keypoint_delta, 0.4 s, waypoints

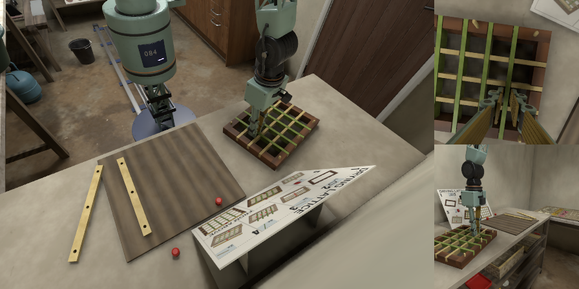R 170 640 555, 0 100 0, -69 0 -72, 18. Camera 680, 2 80 60, 100 -3 0

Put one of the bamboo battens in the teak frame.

R500487500503501503497501497
